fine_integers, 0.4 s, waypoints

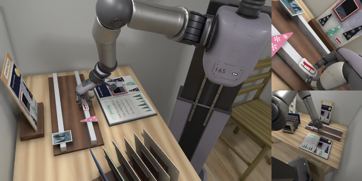R 209 -478 38, 0 0 -100, 64 -77 0, 7, tips 13 25 104, 13 53 105, 5 37 58, -8 34 51. Base. Camera 764 -127 623, -77 -20 -61, -33 94 11
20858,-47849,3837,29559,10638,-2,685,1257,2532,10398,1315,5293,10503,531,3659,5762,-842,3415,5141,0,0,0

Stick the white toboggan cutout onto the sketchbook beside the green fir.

20881,-47831,3849,29559,10644,-4,0,1333,2765,10357,1329,5046,10452,526,3657,5657,-843,3463,5013,4,-3,1
